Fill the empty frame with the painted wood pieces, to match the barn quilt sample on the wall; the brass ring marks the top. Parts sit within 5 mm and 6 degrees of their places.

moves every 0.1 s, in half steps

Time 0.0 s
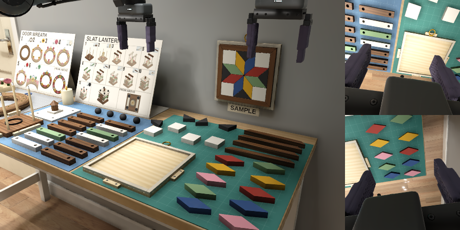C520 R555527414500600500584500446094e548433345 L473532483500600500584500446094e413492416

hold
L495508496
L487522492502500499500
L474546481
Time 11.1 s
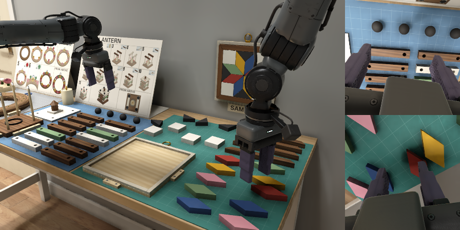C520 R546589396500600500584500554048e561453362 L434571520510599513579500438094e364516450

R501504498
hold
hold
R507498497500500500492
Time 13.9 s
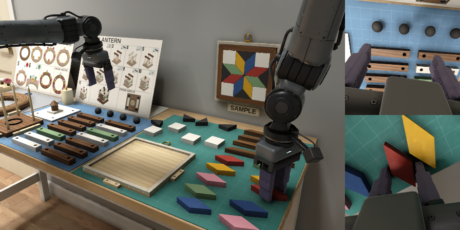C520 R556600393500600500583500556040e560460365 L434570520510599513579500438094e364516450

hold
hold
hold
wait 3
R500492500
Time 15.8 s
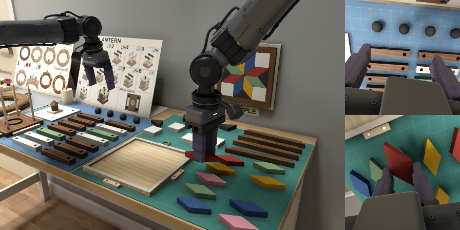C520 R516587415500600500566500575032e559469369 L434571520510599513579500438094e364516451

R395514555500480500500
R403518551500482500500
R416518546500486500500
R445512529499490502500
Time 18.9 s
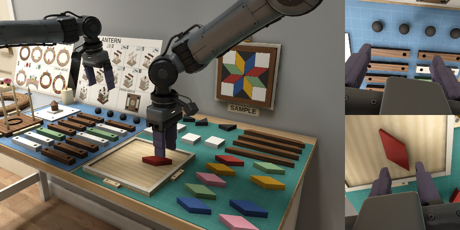C520 R497590428500600500556499583046e552487379 L434570520510599513579500438094e364516450

R597472491500514500500e541432477
R606482489499516502500
R609490489499516502500
R609494489500516500500
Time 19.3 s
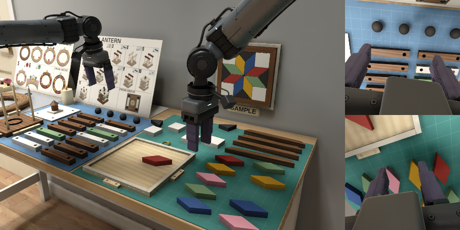C520 R520585425500600500565500576048e559473374 L434570520510599513579500438094e364516450

R609498489500516500500
R609504489500514500500
R609510489500514500500
R606516489500516500500
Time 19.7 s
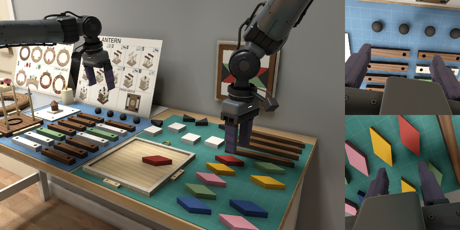C520 R544586423500600500574500568048e562464371 L434571520510599513579500438094e364516450

R600518490501516498500
R586516490500512500500
R556510493500508500500
R528506498
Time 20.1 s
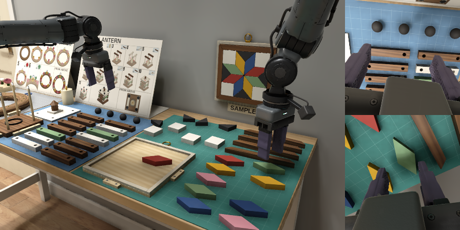C520 R563589421500600500580500560048e563463371 L434570520510599513579500438094e364516451

R510504500
hold
R500500500
hold
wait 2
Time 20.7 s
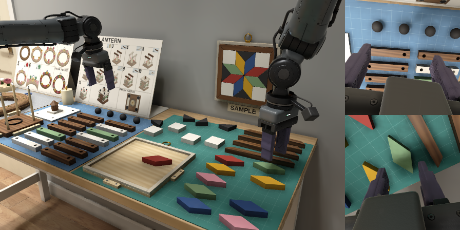C520 R564590421500600500580500560048e563463371 L434571520510599513579500438094e364516451

R500512500500502500500
R500526500
R498538499
R500540500
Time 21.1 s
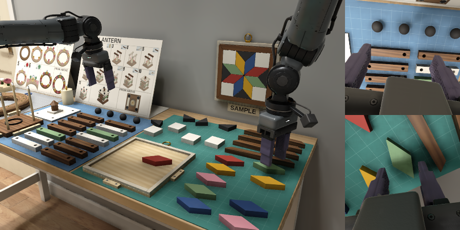C520 R564595421500600500581500559048e562467373 L434570520510599513579500438094e364516451

R500532500
R500520500
hold
R500502500
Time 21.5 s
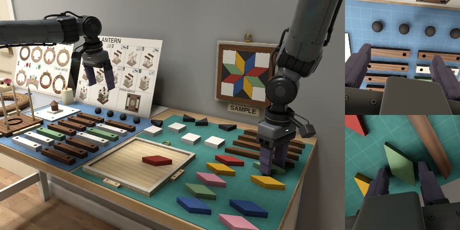C520 R564600421500600500581500559048e561471375 L434570520510599513579500438094e364516451

hold
hold
R500500500500500500474
hold
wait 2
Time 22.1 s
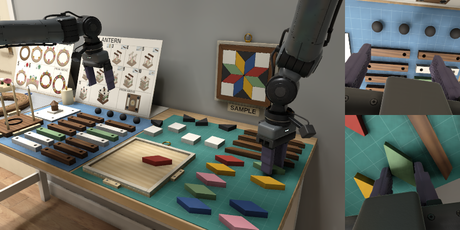C520 R564600421500600500581500559033e561471375 L434570520510599513579500438094e364516450

hold
hold
R500498500500500500490
R500492500
R500482500
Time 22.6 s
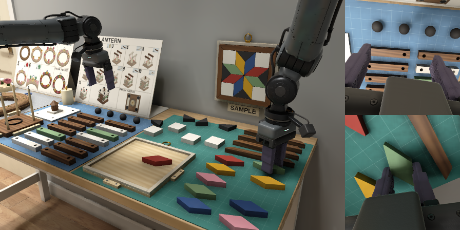C520 R564599421500600500581500559032e561470374 L434570520510599513579500438094e364516450

R499472502
R494466501500502500500
R474468499500504500500
R450470499500508500500
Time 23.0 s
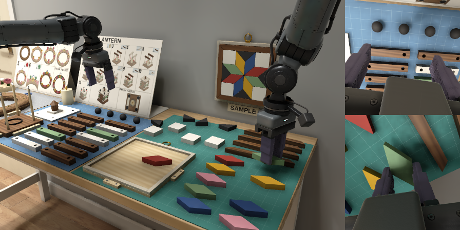C520 R562592421500600500581500558032e562465372 L434570520510599513579500438094e364516450

R421476500500512500500
R402480499499514502500
R392486497499516502500e497506500
R391488498500516500500
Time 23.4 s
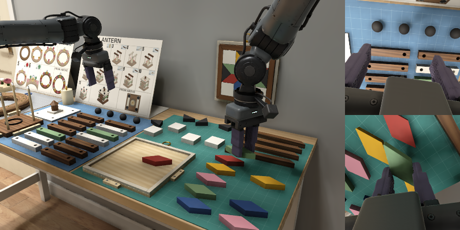C520 R541588420500600500587500549032e561464370 L434571520510599513579500438094e364516450

R391492501500516500500
R389498497500516500500
R389504497500516500500
R391506498500516500500
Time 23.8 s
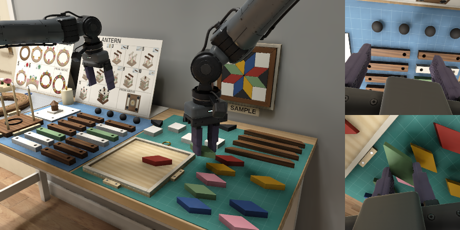C520 R517587420500600500593500538032e558472371 L434571520510599513579500438094e364516451

R391510501500516500500
R391514498499516502500
R398516499500514500500
R412516499500512500500
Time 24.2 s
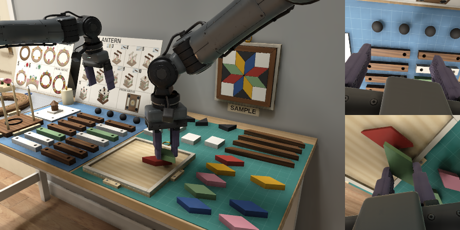C520 R493590420500600500597500526032e549486373 L434570520510599513579500438094e364516451

R442512498502508501500
R471506499502504501500
R491502499500502500500
hold
